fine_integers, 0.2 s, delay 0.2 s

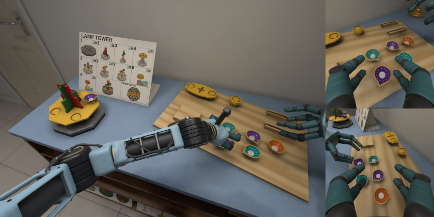R 487 -387 959, 53 62 -58, 76 -64 0, 63, tips 19 -40 131, 19 40 131, -19 40 131, -19 -40 131. L 486 -206 893, 49 -66 -57, -80 -60 0, 65, tips 19 41 131, 19 -40 131, -19 -40 131, -19 40 131. Base. Head 3 45. Camera 134 1 1353, 70 4 -71, 5 -100 0
48670,-38680,95941,-22569,-10506,-11722,6320,1856,-3982,13114,1857,3959,13116,-1857,4000,13084,-1857,-3980,13122,48613,-20612,89313,22083,-11082,11471,6495,1858,4069,13102,1857,-4046,13140,-1857,-4019,13130,-1857,4005,13094,0,0,0,528,7858

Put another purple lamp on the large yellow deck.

48668,-38636,95956,-22562,-10511,-11724,6335,1856,-3972,13112,1857,3973,13111,-1857,4031,13084,-1857,-3983,13124,48559,-21966,86987,22242,-10900,11558,6473,1857,4011,13136,1857,-3998,13141,-1857,-4006,13082,-1857,4005,13099,-4,-4,-5,526,7858
